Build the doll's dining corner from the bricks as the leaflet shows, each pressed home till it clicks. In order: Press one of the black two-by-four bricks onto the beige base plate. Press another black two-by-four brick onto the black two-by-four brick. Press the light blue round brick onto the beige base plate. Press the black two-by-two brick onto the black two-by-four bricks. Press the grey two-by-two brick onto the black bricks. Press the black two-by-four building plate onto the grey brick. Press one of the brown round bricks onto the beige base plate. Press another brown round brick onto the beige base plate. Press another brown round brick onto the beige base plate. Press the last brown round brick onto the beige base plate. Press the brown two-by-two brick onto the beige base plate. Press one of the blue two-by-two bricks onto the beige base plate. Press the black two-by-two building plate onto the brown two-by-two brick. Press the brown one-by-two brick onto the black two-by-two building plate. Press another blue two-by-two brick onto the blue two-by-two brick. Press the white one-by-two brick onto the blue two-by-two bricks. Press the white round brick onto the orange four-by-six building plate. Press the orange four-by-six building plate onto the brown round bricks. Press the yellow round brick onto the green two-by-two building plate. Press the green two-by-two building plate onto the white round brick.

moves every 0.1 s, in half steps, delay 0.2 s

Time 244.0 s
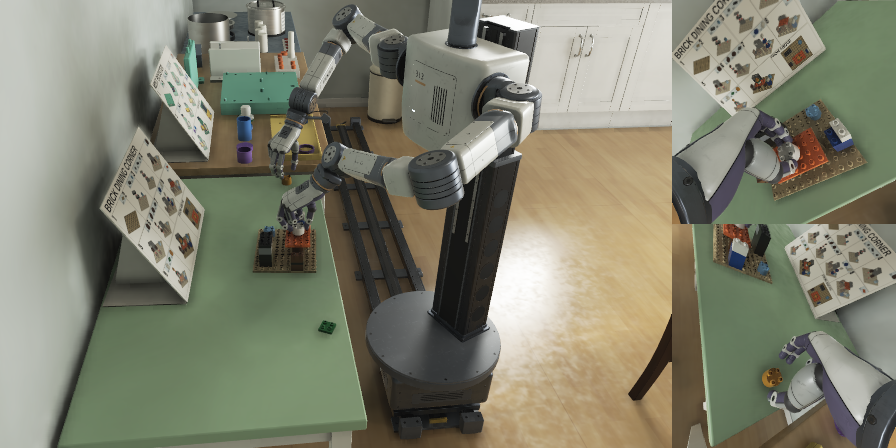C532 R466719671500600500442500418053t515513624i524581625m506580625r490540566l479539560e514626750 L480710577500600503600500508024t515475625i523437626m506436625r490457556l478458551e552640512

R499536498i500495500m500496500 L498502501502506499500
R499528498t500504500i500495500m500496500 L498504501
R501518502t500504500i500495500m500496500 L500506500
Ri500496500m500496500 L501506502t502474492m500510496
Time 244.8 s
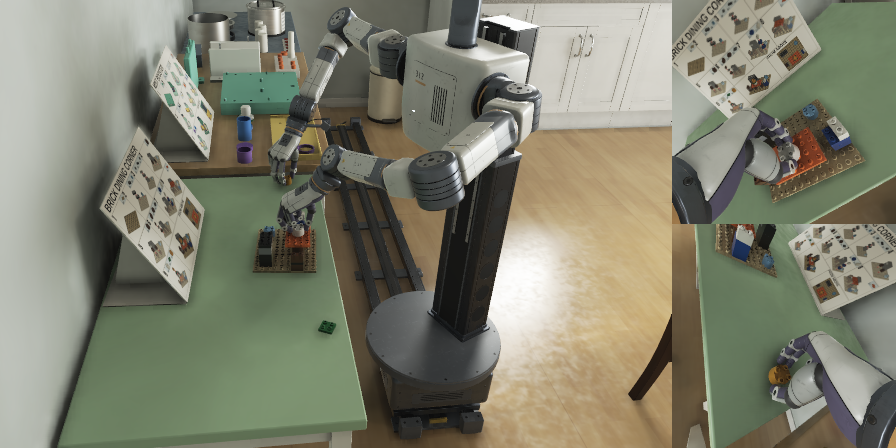C532 R466726670500600500443500418034t515522624i524571625m506572625r490540566l479539560e510628748 L480711578500600504600500504024t515475625i523437626m507436625r490457556l478458551e552641512

Rt500505500i500496500m500496500 L500522500
Rt499500500i500501500m500499500 L502528499
Rt500509498i499497499m500497499r500500499l500500499
Rt501518495i499492498m500493498r500500497l500500497 L502520499501500497500
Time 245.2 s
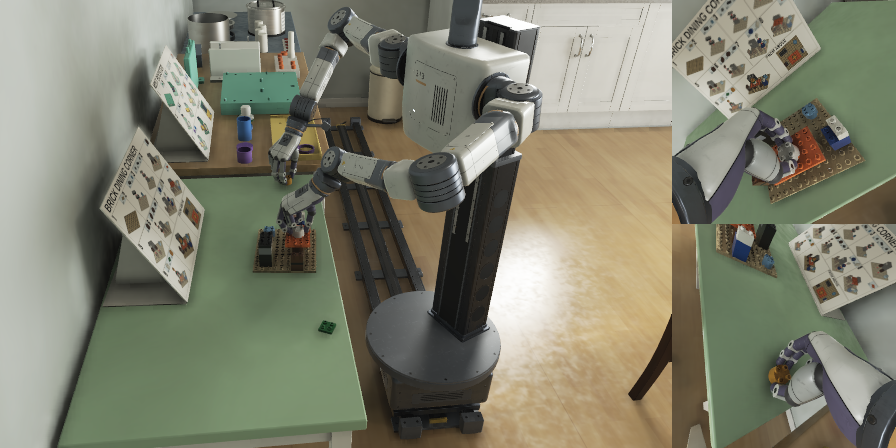C532 R466725671500600500443500418027t515525625i524567626m506568625r490540566l479539560e510628748 L479712578500600504600500504024t515476625i523438626m507436624r490457556l478458551e552642512

Rt503525492i499488497m500489496l501500497 L502514499
Rr500500497 L502508499
Rt502524492i498487496m499488495r500500497l501501498 L502504499
Rl501500498 L502500499
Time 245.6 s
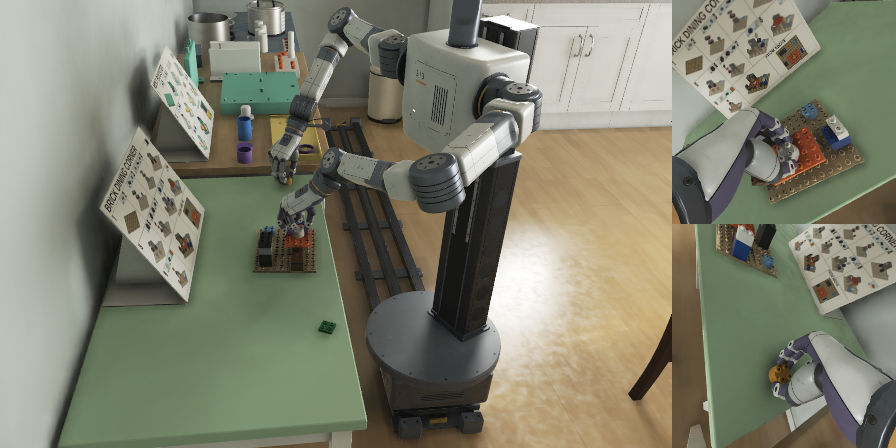C532 R466725671500600500443500418025t515528624i524567625m506567625r490540563l479539557e510628748 L479713578500600504600500504024t515476625i523438625m507436624r490457556l478458551e553642512

Rr500500497l500500498
Rm500488496r500500497l500500498
hold
Rr500501497l500501498
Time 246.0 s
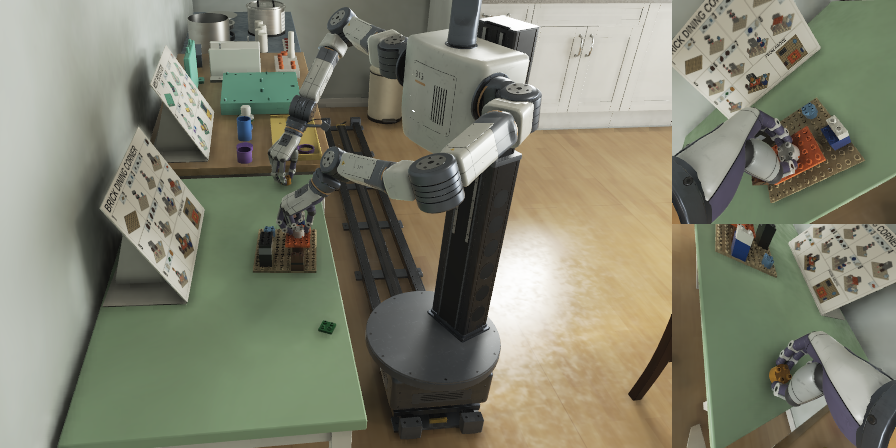C532 R466725670500600500443500418024t515528624i524566625m505567625r490540560l479540555e510628748 L480712578501600504600499504024t515476625i523437626m507436624r490457556l478458551e553642512

hold
L500500500t501487497i500507498m500506498
Rt503524492r500501499l500501498 Lt500501500i500501500m500501500
Lt500502500i500498500m500498500
Lt500504500i499496500m500496500
Rr499502499 Lt500507499i500487499m500490500r500501502l500501501
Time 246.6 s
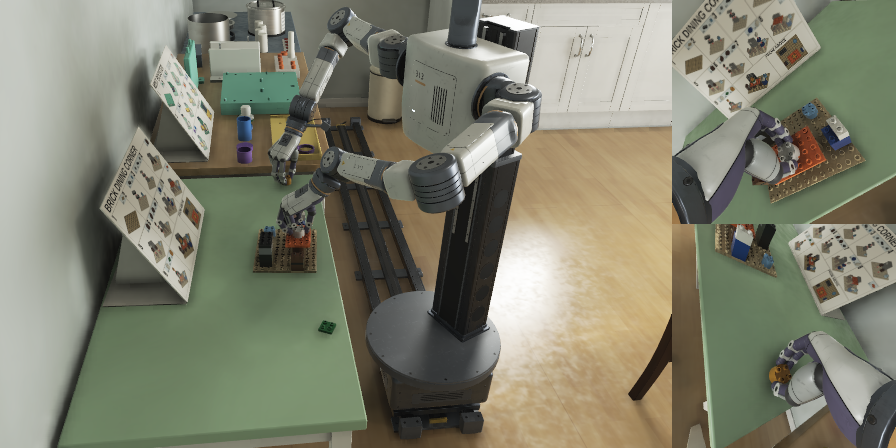C532 R466725670500600500443500418024t515528624i524566625m506567625r490541557l478541552e510628748 L480712577501600504600499504026t515477625i524437626m507436625r490457556l478458551e553642512

Lm500490500r500504504l501502505
Lt500502500i500492500m500494501r500501505l500501504
Lt500498500i500498500r500501503l501502504
Li500501500r500499505l501501504
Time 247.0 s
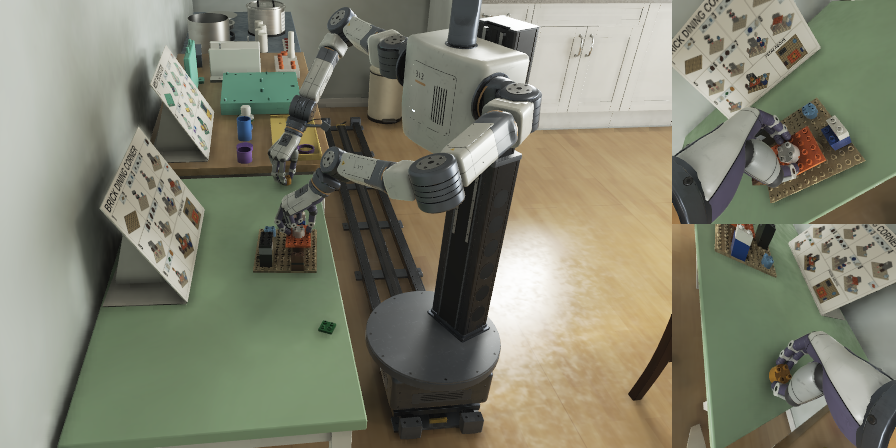C532 R466725670500600500443500418024t515528624i524566625m506567625r490543556l478542551e510628748 L480712578501600504600499504042t515483624i523427625m507427625r490458558l478460552e553642512

Ll501501504
hold
L500498500r500500502
L500492500l500500501
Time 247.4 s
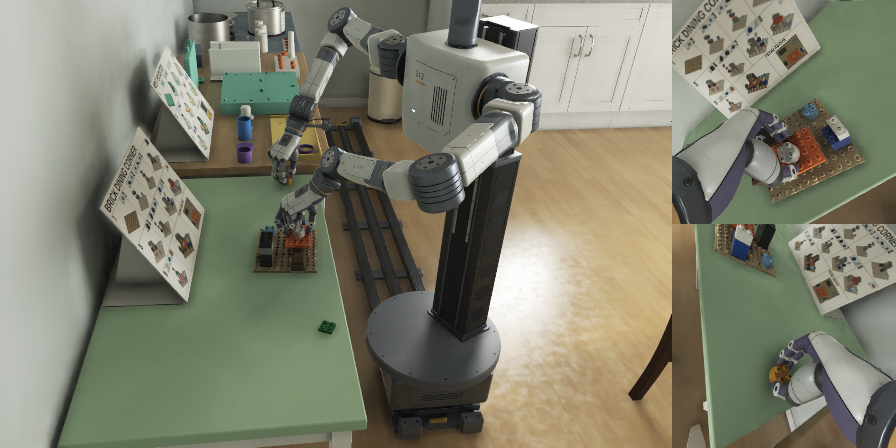C532 R466725670500600500443500418024t515528624i524566625m506567625r490543556l478542551e510628748 L480712578501600504600499504042t515482624i523425625m507425626r490459563l479461558e553642512

L500484500r500501501e497484499
L500474500r500501501
L500468500
L500470500
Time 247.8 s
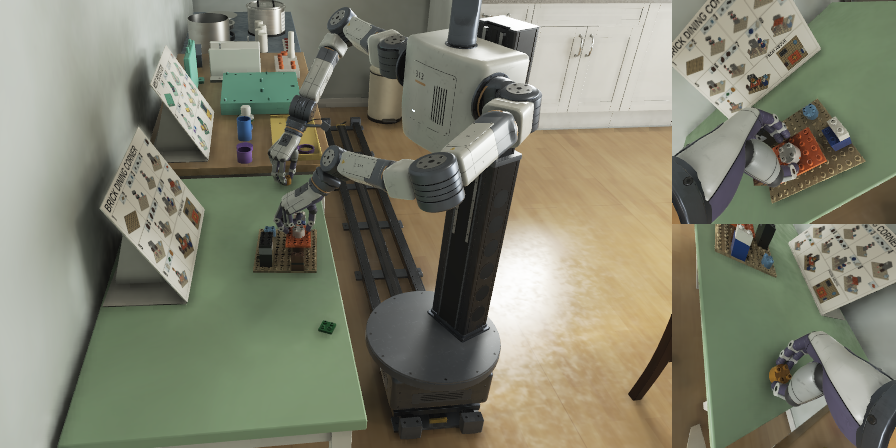C532 R466725670500600500443500418024t515528624i524566625m506567625r490543556l478542551e510628748 L480711577501600504600499504042t515481624i523425625m507425626r490459565l479461559e553641512

L500484500
L500494500
hold
hold
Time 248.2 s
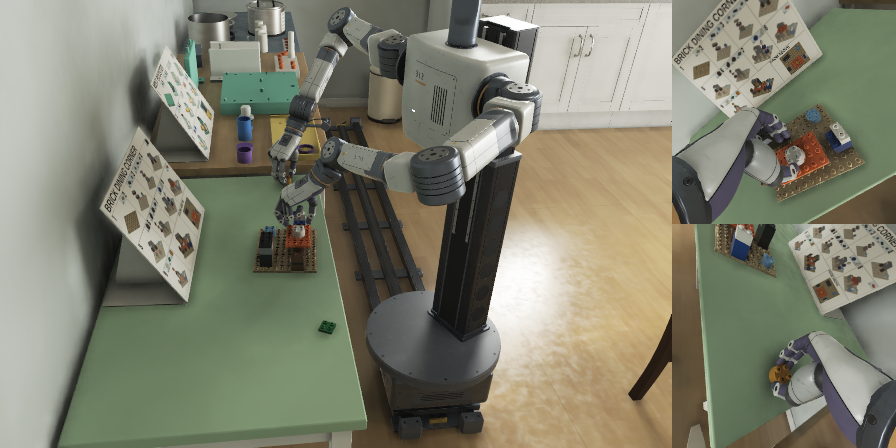C532 R466725670500600500443500418024t515528624i524566625m506567625r490543556l478542551e510628748 L480706578501600504600499504042t515481624i523425625m507425626r490460566l479461560e553637511

hold
Lt500503501i500495501m499504498
Lt500512502i498485502m498518487
Lt500523501i495477501m499530467
Lt500526498i494478498m500525458
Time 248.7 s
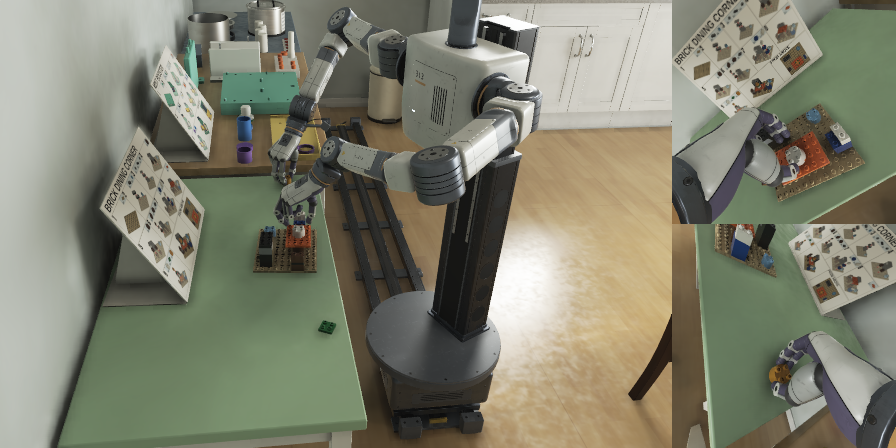C532 R466725670500600500443500418024t515528624i524566625m506567625r490543556l478542551e510628748 L480706578501600504600499504043t515483625i523422626m506428624r490460566l479461560e553637511

Lt500519497i494484496m501512464
hold
Li498494498m501500492
hold
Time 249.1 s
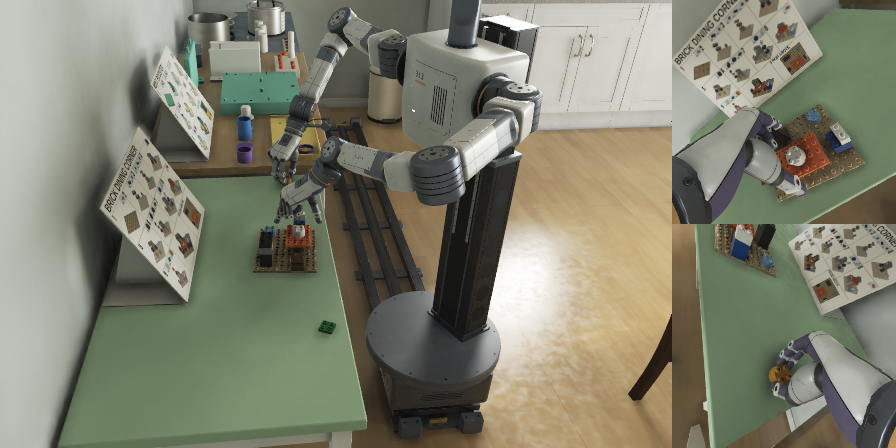C532 R466725670500600500443500418024t515528624i524566625m506567625r490543556l478542551e510628748 L480706578501600504600499504067t515510624i517400626m506456579r490460566l479461560e553637511

L501498497t500495501i499505500
L505486485t500489501i499512501
L510474466500502500500t500485500i500513500
L518480433498508501500t500487497i500512492e552474459
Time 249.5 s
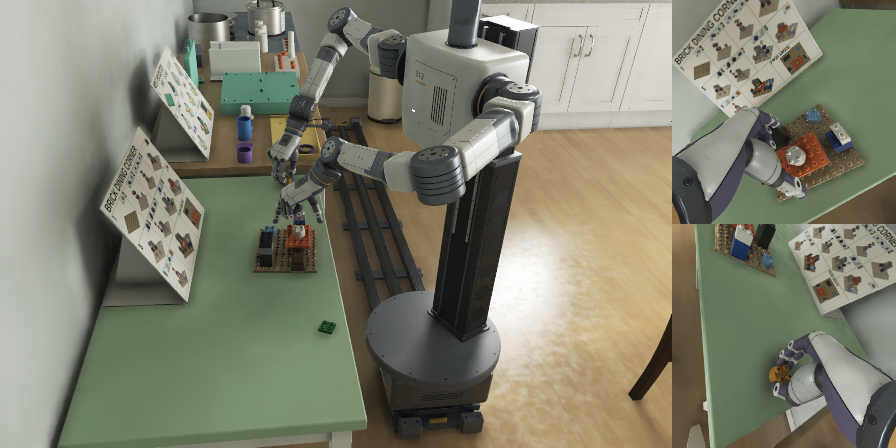C532 R466725670500600500443500418024t515528624i524566625m506567625r490543556l478542551e510628748 L480705577501600504600499504066t515509624i515400625m507456574r490460566l479461560e553637511

L527498402498514501500t500489491i501512485e577472446
L531514382498518501500t501487484i501511484e589482446
L532520380500520500500i500503493e592484451
L532522380497520499500t500496492i500504496
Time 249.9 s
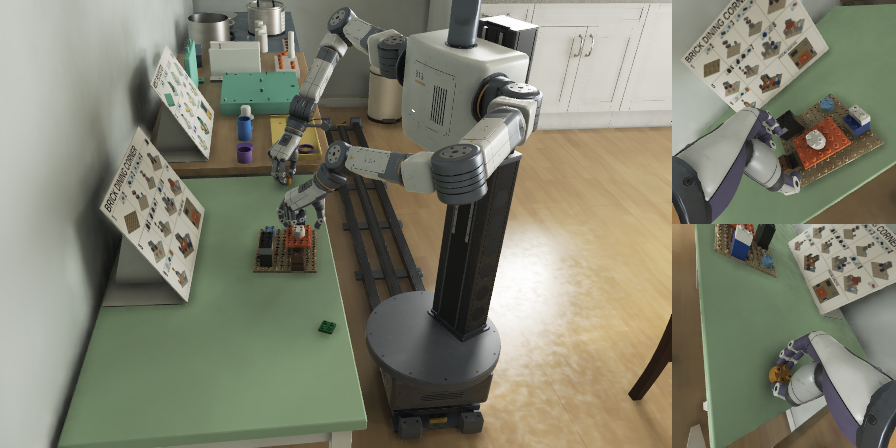C532 R466725671500600500443500418024t515528624i524566625m506567625r490543556l478542551e510628748 L483703563500600503600500498039t515492619i515419614m507456574r490460566l479461560e561633504

L532520380498518501500t499500499i500500499
L533522381498518501500t500496501i501506498m500500498r500500499l500499499
L532522380498518501500t500498500i500501500m499500500r499500500l500499500
L532522380497520499500t501492497i501506498m500500498r500500498l500500498
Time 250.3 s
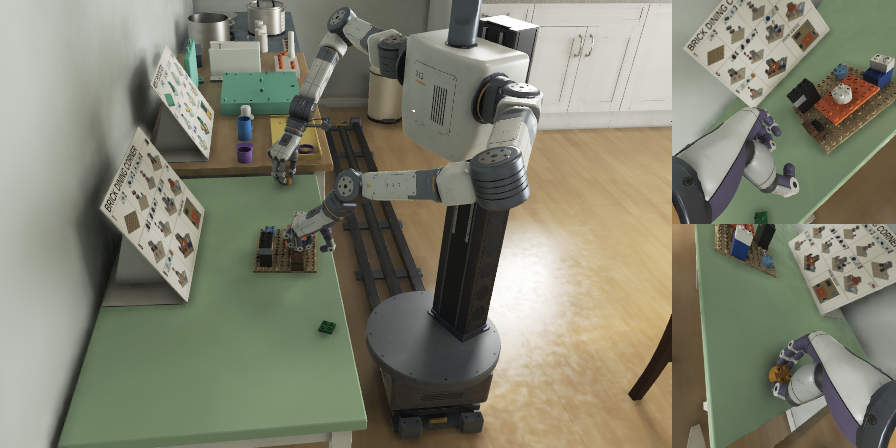C532 R466725670500600500443500418024t515528624i524566625m506567625r490543556l478542551e510628748 L490707541501600502599500486031t516485609i516423608m507456574r490460566l479461560e578630496

L532522380497520499500t500501499i500501499m500500501r500500501l500500501
L531524382498520501500t500498499i501505498m500500499r500500499l501500499
L531530390498518501500t500503500i500497501m500500501r500500501l501500501
Rt502523492m500488495 L524538417498512501500t500501499m500500501e522534498
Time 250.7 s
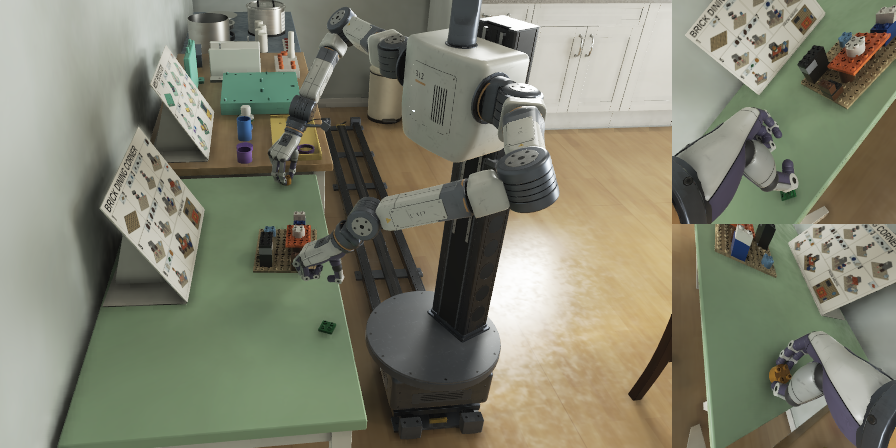C532 R466725670500600500443500418024t515528624i524566625m506567625r490543556l478542551e510628748 L495711520501600501597500475023t516479607i517427607m506456573r490460565l478461558e590629493

L515540448i499496501e507524500
L505530478498504501500
hold
hold
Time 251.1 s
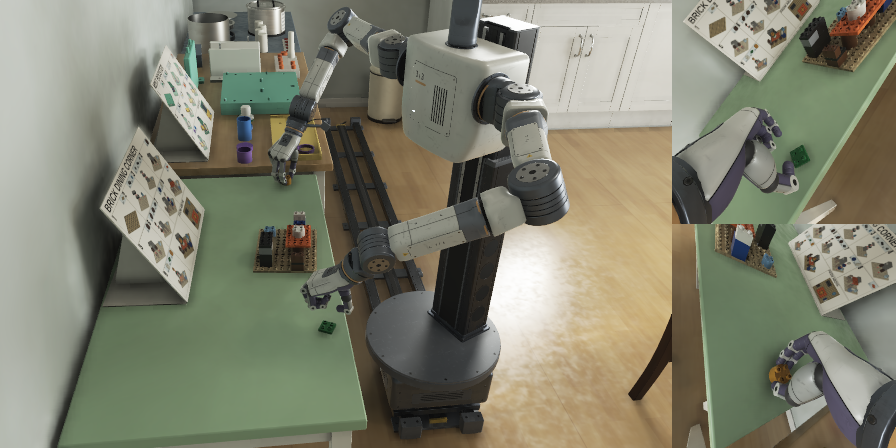C532 R466725670500600500443500418024t515528624i524566625m506567625r490543556l478542551e510628748 L500718503500600500594500467027t516482607i516424608m506456574r490460566l479461559e596635492

hold
hold
L500510500
L500520500
L501536502
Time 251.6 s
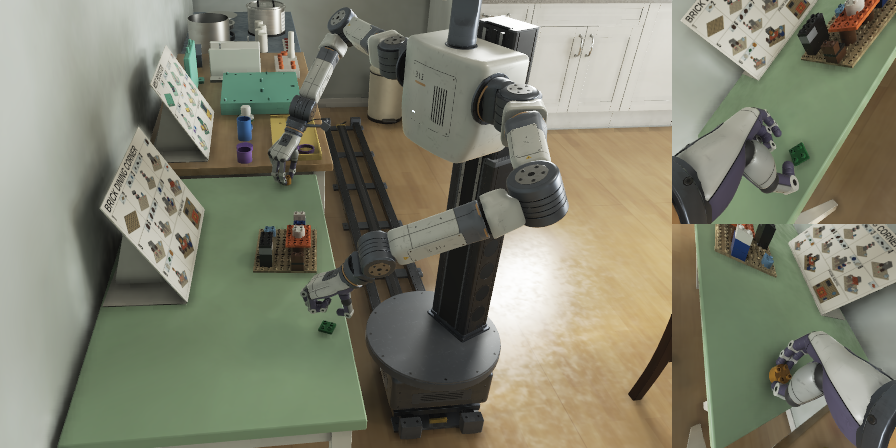C532 R466725670500600500443500418024t515528624i524566625m506567625r490543556l478542551e510628748 L500719502500600500594500466027t516482606i516424608m506456574r490460566l479461559e596636492

L500546500
L502548499
L502540499
L500528500
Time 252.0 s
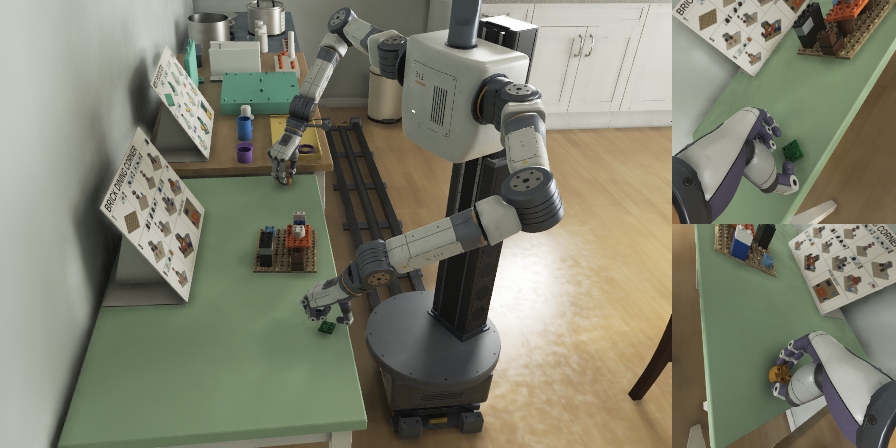C532 R466725670500600500443500418024t515528624i524566625m506567625r490543556l478542551e510628748 L500726502500600500594500466027t516482606i516424608m506456574r490460566l479461559e595639493

L500518500
L500510500
L500506500
hold
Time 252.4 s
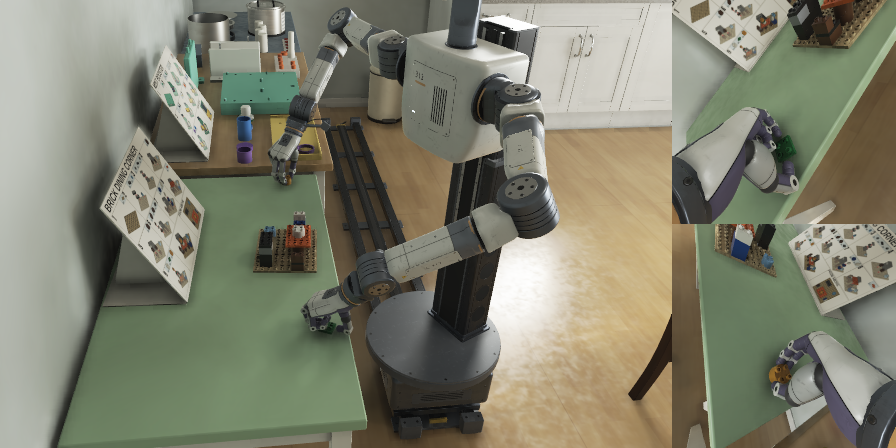C532 R466725670500600500443500418024t515528624i524566625m506567625r490543556l478542551e510628748 L500731502500600500594500466027t516482606i516424608m506456574r490460566l479461559e593643494

hold
Lt501495500i501506501
Li500502500
Lt501493498i501507498m500500498r500499498l500500498
Lt501489497i502510496m500500497r500500497l500500497
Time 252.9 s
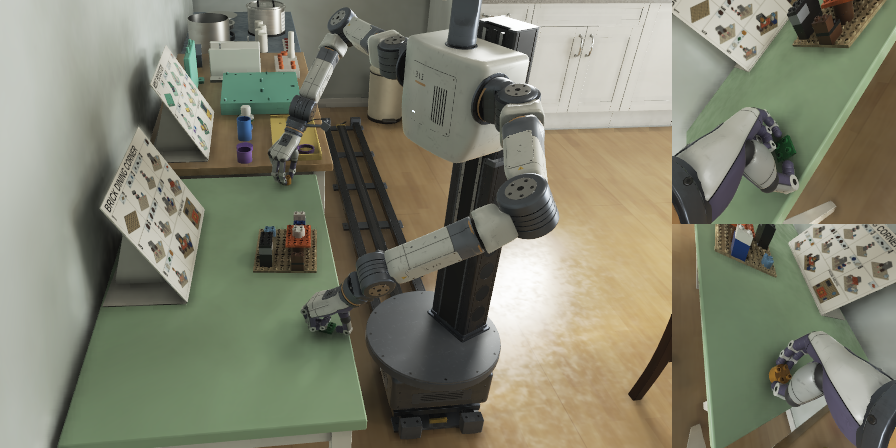C532 R466725670500600500443500418024t515528624i524566625m506567625r490543556l478542551e510628748 L500731502499600500594500466023t516480606i517427607m506456574r490460566l479461559e593643494

Lt501489497i502511496m500500497
Lt501489497i502510497m500500497r500500497l501500497
Lm500500497r500500497
Lt500489496i501511496m500500497l501499498
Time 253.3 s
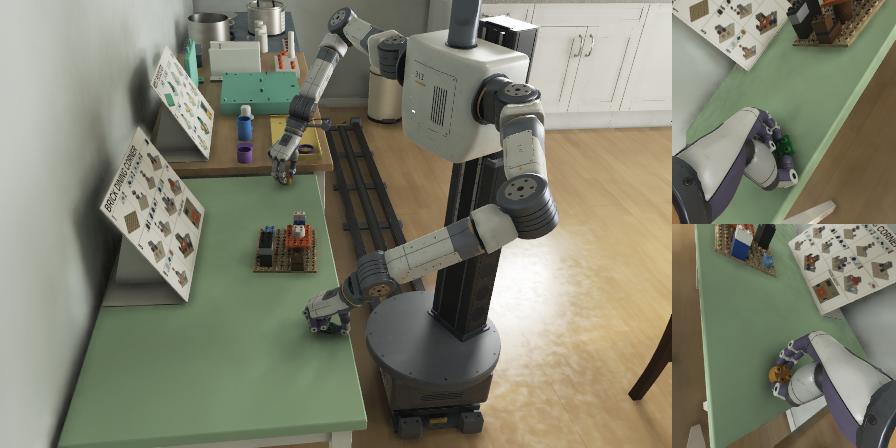C532 R466725670500600500443500418024t515528624i524566625m506567625r490543556l478542551e510628748 L500732502500600500594500466016t517474606i518431606m506456571r490460563l479461557e593643494

Lt501488496i502512496m500500497r500500497l500500498
Lm500500497l500500498
hold
Li501512495m500500497r500499498l500499498
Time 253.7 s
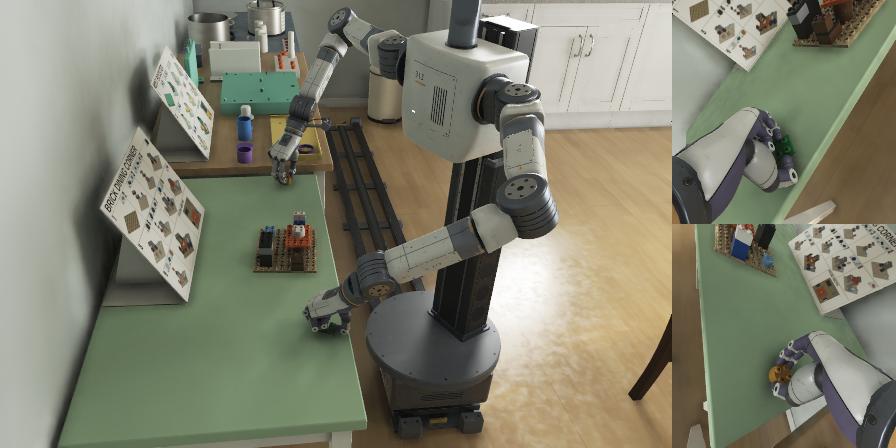C532 R466725670500600500443500418024t515528624i524566625m506567625r490543556l478542551e510628748 L500731502500600500594500466015t517474606i518431607m506456567r490460560l479460554e593643494

hold
hold
L500482504m500499498r499499499l500499499
L497462514e504468495
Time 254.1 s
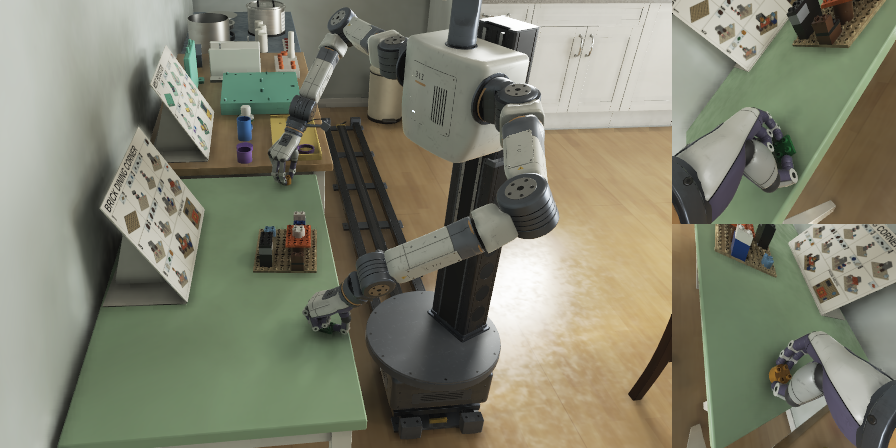C532 R466725671500600500443500418024t515528624i524566625m506567625r490543556l478542551e510628748 L500731502500600500594500466015t517474606i518432607m506456564r491459558l479460552e593643494

L487446541500494500500e490448495
R500500500 L480446571502488499500r500499499
L474454596502484499500
L471464602502484499500
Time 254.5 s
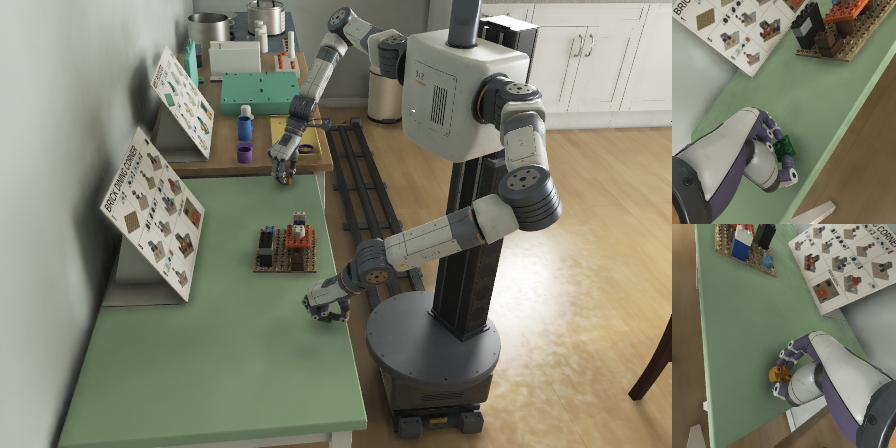C532 R466725670500600500443500418024t515528624i524566625m506567625r490543556l478542551e510628748 L499725507500600500595500468016t518474607i517432607m506455563r490458557l478459551e593638493

L470474608502484499500
L471476607503482501500
L472476608503482501500
L471476607503482501500
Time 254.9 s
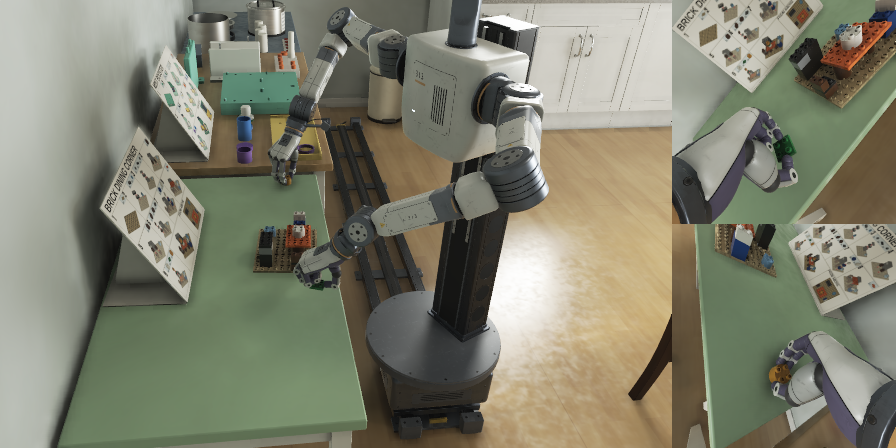C532 R466725670500600500443500418024t515528624i524566625m506567625r490543556l478542551e510628748 L494718524501600501597500477016t518474607i517432607m506455563r490458556l478459551e585629494

L470476608502482499500e441520522
L470476608502482499500
L468476609503482501500
L470476608503482501500
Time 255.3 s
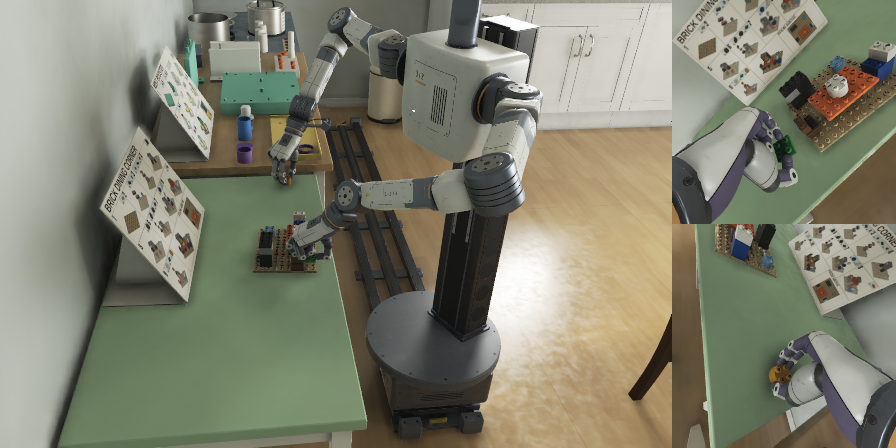C532 R466725670500600500443500418024t515528624i524566625m506567625r490543556l478542551e510628748 L488713547500600502599500490016t518474607i517432607m506455563r490458556l478459551e576634497

L473480605503484501500e421518548
L475486602502486499500e420512553
L480504578502490499500
L486516551
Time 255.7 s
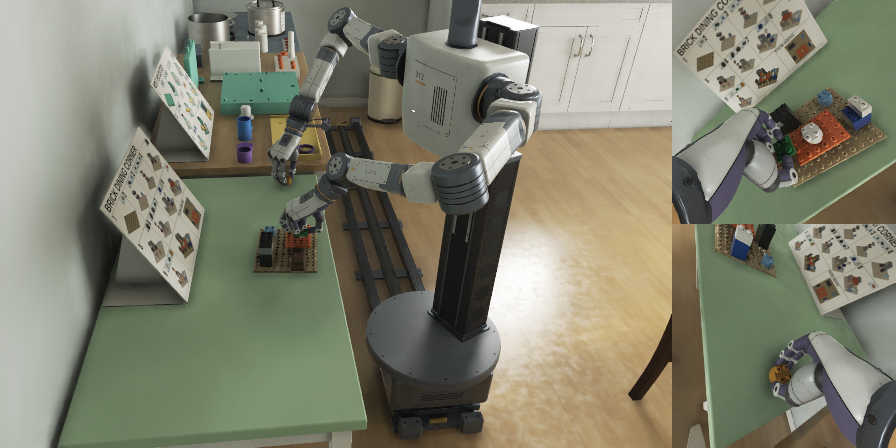C532 R466725670500600500443500418024t515528624i524566625m506567625r490543556l478542551e510628748 L483709565500600504600500500016t518474607i517432607m506455563r490458556l478459551e562638504

L495518522t500487494r500499499
hold
hold
hold
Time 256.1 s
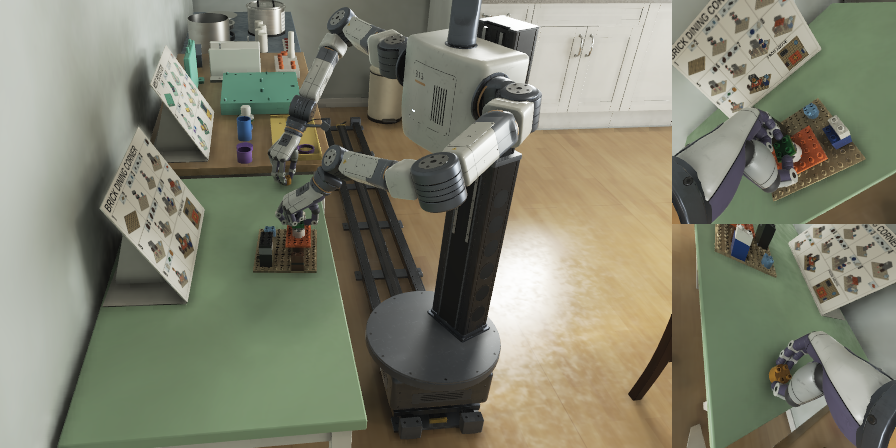C532 R466725670500600500443500418024t515527624i524566625m506567625r490543556l478542551e510628748 L480711577500600504600500504016t518474607i517432607m506455563r490457556l478459551e554641511

hold
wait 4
L500502500500504500500
L501506502502506499500
L502508499
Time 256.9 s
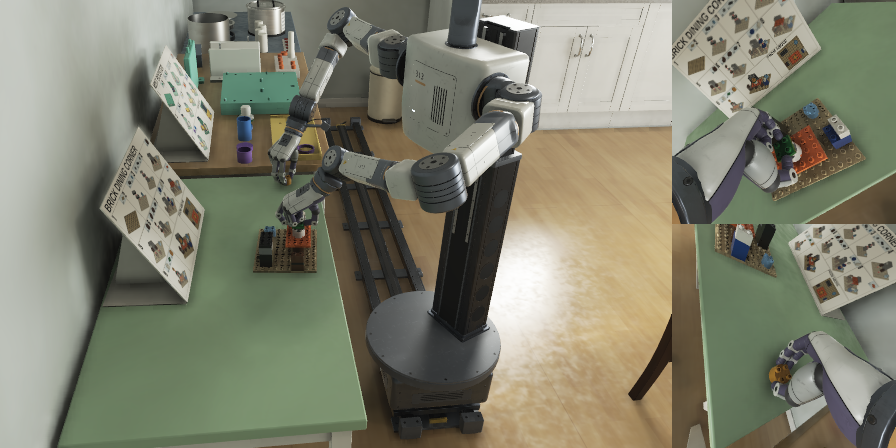C532 R466725670500600500443500418024t515527624i524566625m506567625r490543556l478542551e510628748 L480711577500600504600500504016t517474607i517432607m506455563r490457556l478459551e554641511

L502508499
L500506500500502500500
L501508502
L501510502
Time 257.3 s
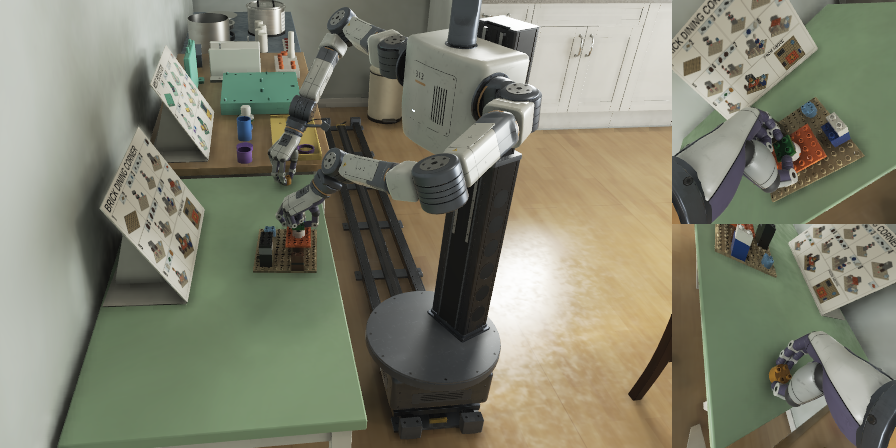C532 R466725670500600500443500418024t515527624i524566625m506567625r490543556l478542551e510628748 L481712577501600505600499501016t517474607i517432607m506455563r490457556l478459551e554642511

L500516500
L500522500
L500526500
L500520500
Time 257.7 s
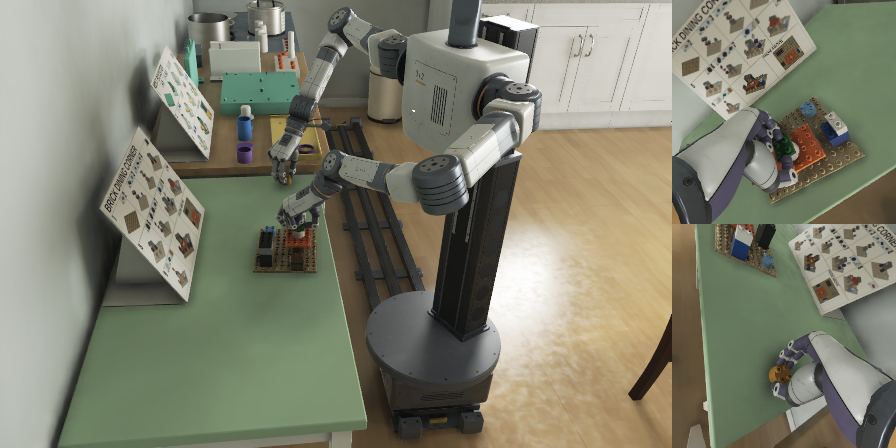C532 R466725670500600500443500418024t515527624i524566625m506567625r490543556l478542551e510628748 L480713577500600505600500501016t517474606i517432607m506455563r490457556l478459551e554642511

hold
L500512500
L500504500
L500500500
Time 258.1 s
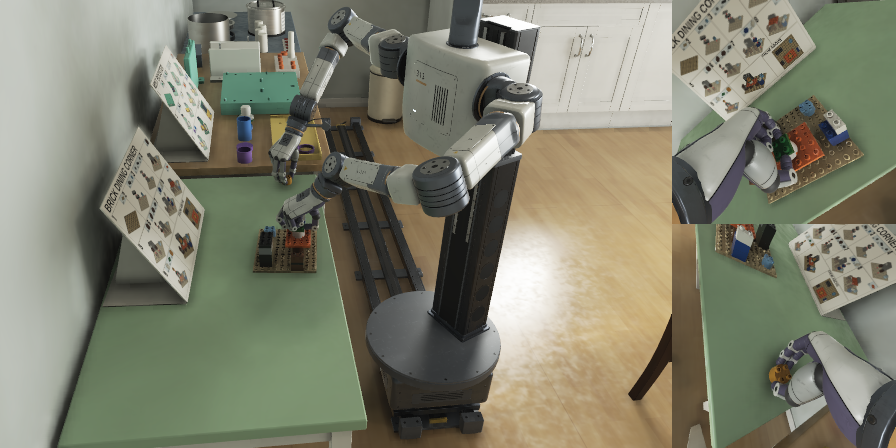C532 R466725670500600500443500418024t515527624i524566625m506567625r490543556l478542551e510628748 L481715577500600505600500501015t517474605i517432605m506455563r490457556l478459551e554644511

L500498500
L500498500
Rt501523493i498488497m500487495
hold
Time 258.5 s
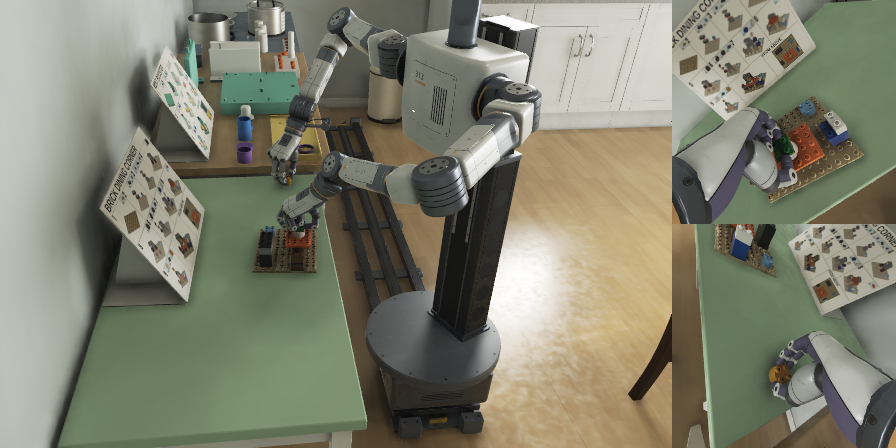C532 R466725670500600500443500418024t515527624i524566625m506567625r490543556l478542551e510628748 L481714577501600505600499501015t517474606i517432606m506455563r490457556l478459551e554643511

hold
hold
Lt500493498i501506499
Lt500500499i500501500
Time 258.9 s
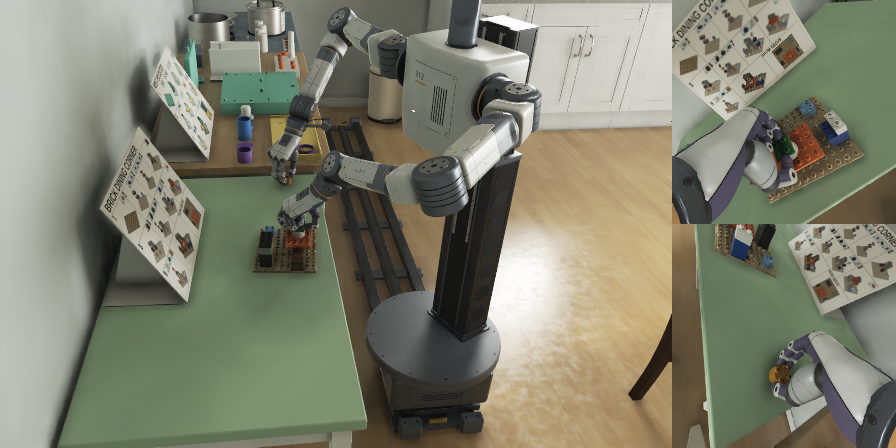C532 R466725670500600500443500418024t515527624i523566625m506566625r490543556l478542551e510628748 L481714577501600505600499501015t517474606i517433606m506455563r490457556l478459551e554643511

Lt500502500i500498500
Lt500505501i500496499
Lt498508501i499493500m500501503r500501502l500501501
Lt499508500i499493501m500501507r500502506l501503503
Lt499504499i499496501m500502507r500501504l500502505
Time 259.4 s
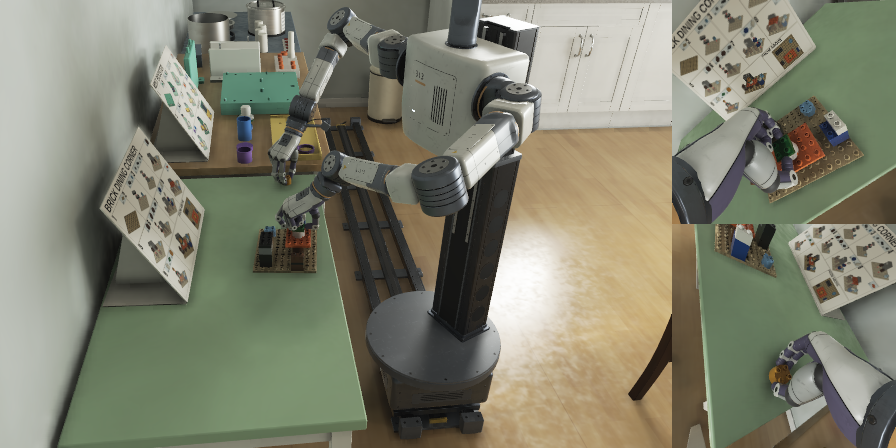C532 R466725670500600500443500418024t514527624i523566625m506566625r490543556l478542551e510628748 L481714577501600505600499501020t517477607i517429606m506455563r490457556l478459551e554643511

Lm500501507r500503504
Lm500500505r500501505l500500502
Ll501500502
Lm500499502
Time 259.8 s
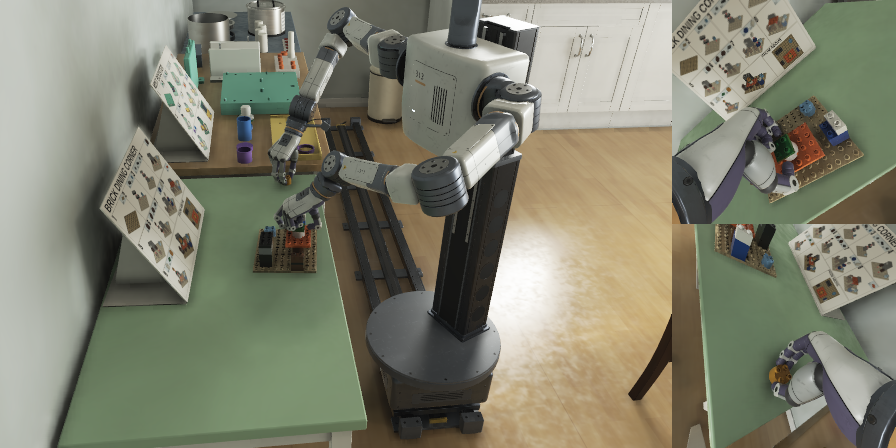C532 R466725670500600500443500418024t514527624i523566625m506566625r490543556l478542551e510628748 L481714577501600505600499501027t516482606i516424607m506457571r490460561l478461556e554643511

Rt503524492 Lr500500502
L500492500l500500502
L500482500r500500501e496482500
L500470500l500500502
L500462500
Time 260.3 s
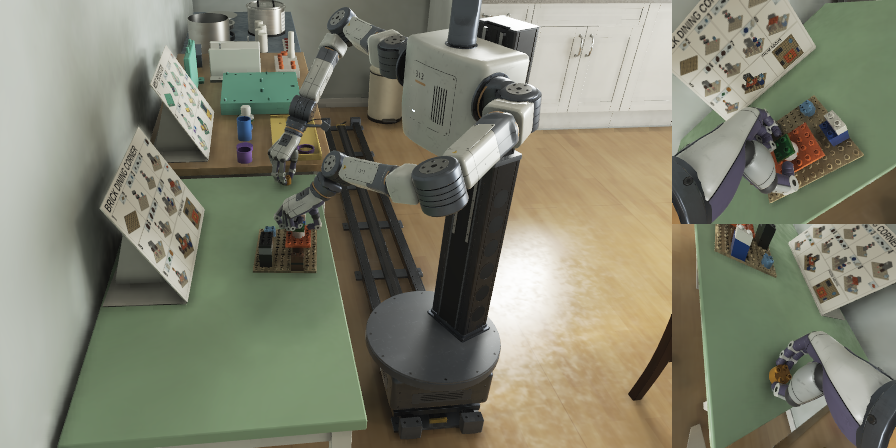C532 R466725670500600500443500418024t515527624i523566625m506566625r490543556l478542551e510628748 L481714577501600505600499501027t516482606i516424607m506456574r490460566l479461558e554643511

L500464500
hold
hold
hold
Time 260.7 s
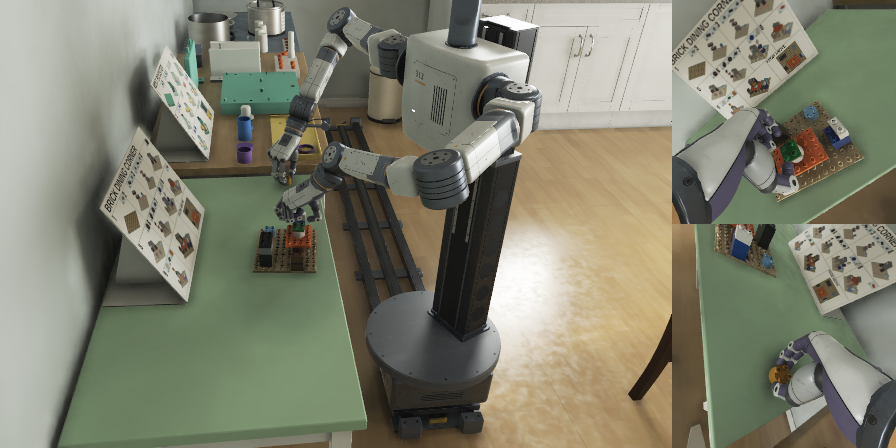C532 R466725670500600500443500418024t515527624i523566625m506566625r490543556l478542551e510628748 L480708577501600505600499501027t516482606i516424607m506456574r490460566l479461559e554638510

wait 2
Lt501500501i500499502m500500501
Lt502505509i500493511m499499512
Lt502514516i501482517m498486535
Lt500523516i505475514m499463547
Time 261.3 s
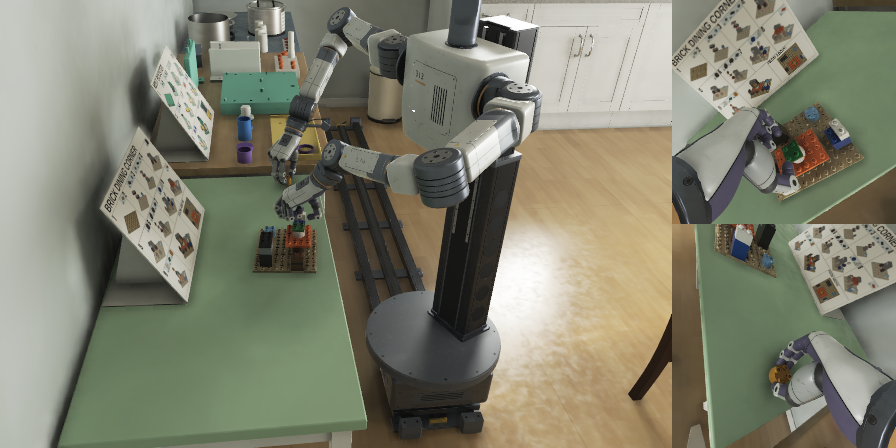C532 R466725670500600500443500418024t515527624i523566625m506566625r490543556l478542551e510628748 L480707577501600505600499501027t516482606i516424607m506456574r490460566l479461559e554638510

Lt498524508i507480506m501443537
Lt500517501i506492501m502451517
Lt498508498i504497499m502472502
Lt499503499m500489499
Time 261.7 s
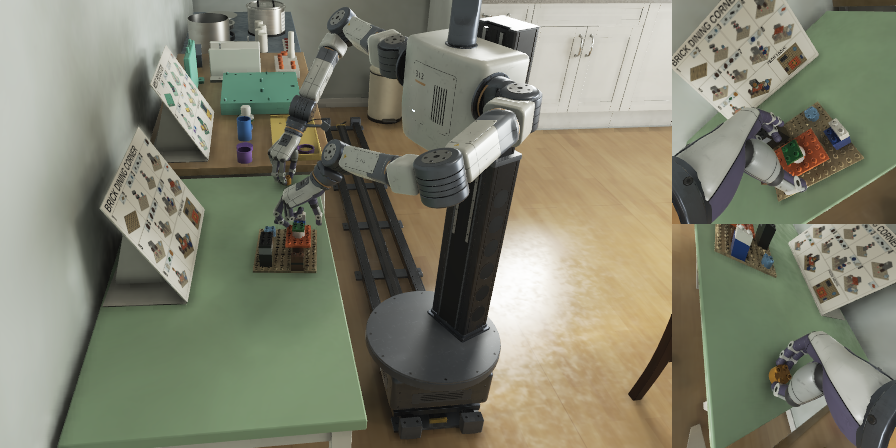C532 R466725670500600500443500418024t515527624i523566625m506566625r490543556l478542551e510628748 L480707577501600505600499501089t516507624i521396625m505412625r490460566l479461559e554638510

hold
Li500499500m500498500
hold
hold
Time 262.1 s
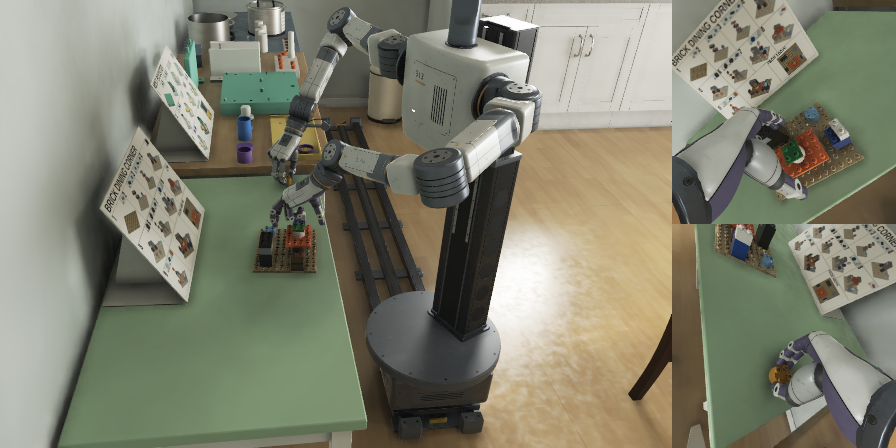C532 R466725670500600500443500418024t515527624i523566625m506566625r490543556l478542551e510628748 L480707577501600505600499501096t515513623i524394624m506394625r490460566l479461559e554638510

hold
Lt500498501i500501500m500501500
Lt500482502i500512501m500512500
Lt500483502i500514501
Li500513500m500512500
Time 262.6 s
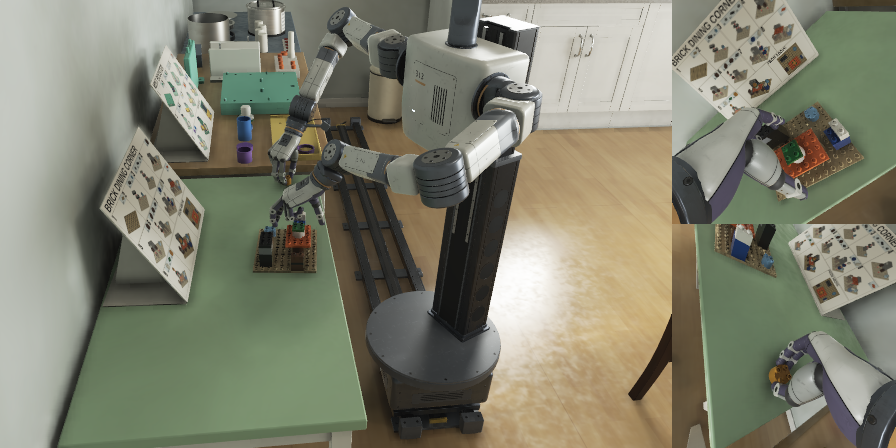C532 R466725670500600500443500418024t515527624i523566625m506566625r490543556l478542551e510628748 L480707577501600505600499501096t515512623i524395624m506394625r490460566l479461559e554638510

Lt500502500i500501500m500501500
Lt500494500i500505500m500506500r500500499l500500499
Lt500498499i500503500r499500500l500500501
Lt500492500i500506500r500500499l500500499
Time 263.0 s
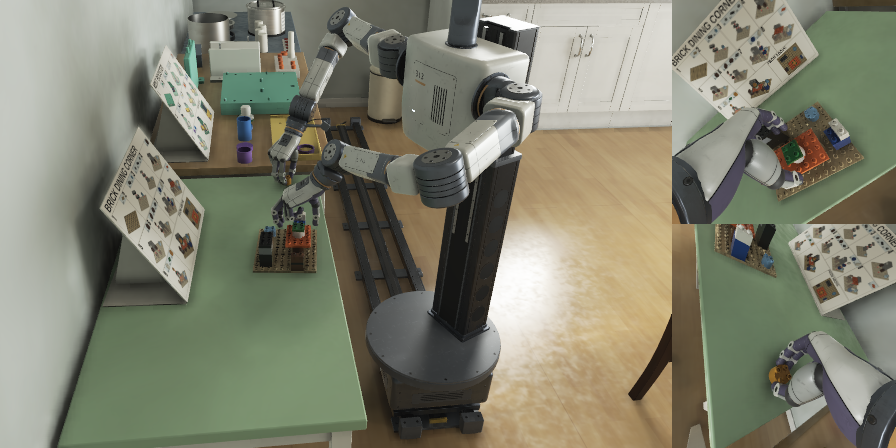C532 R466725670500600500443500418024t515527624i523566625m506566625r490543556l478542551e510628748 L480707577501600505600499501073t515496625i524409625m506407625r490460566l479461559e554638510

Lt500484499i499510500m500509499r500500497l501499498
Lt500502500i500499500m500501500r500500501l501500500
Lm500499500r500500501l500500501
hold
